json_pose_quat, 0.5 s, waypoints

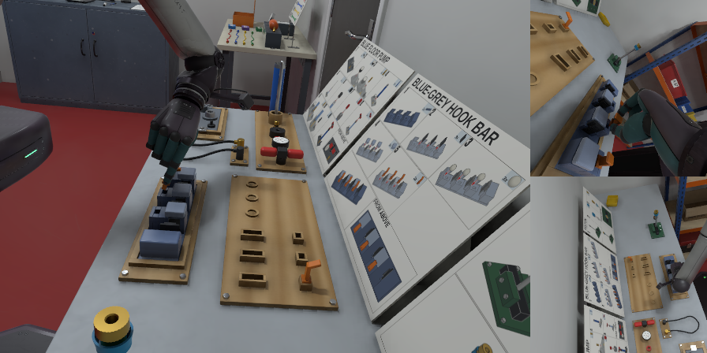R 358 175 69, -23 -29 -93, 26 -94 23, 1, tips 16 36 124, 16 58 125, 7 45 63, -10 43 56, -22 42 51. Camera 626 -427 424, -14 87 -47, 97 21 10
{"arm": {"position": [0.358, 0.175, 0.069], "rotation": [0.133, 0.975, 0.116, -0.134], "gripper": 0.001, "thumb": [0.016, 0.036, 0.124], "index": [0.016, 0.058, 0.125], "middle": [0.007, 0.045, 0.063], "ring": [-0.010, 0.043, 0.056], "little": [-0.022, 0.042, 0.051]}}

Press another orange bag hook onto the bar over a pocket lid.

{"arm": {"position": [0.360, 0.180, 0.060], "rotation": [0.126, 0.978, 0.115, -0.120], "gripper": 0.000, "thumb": [0.017, 0.047, 0.121], "index": [0.017, 0.049, 0.122], "middle": [0.007, 0.044, 0.064]}}
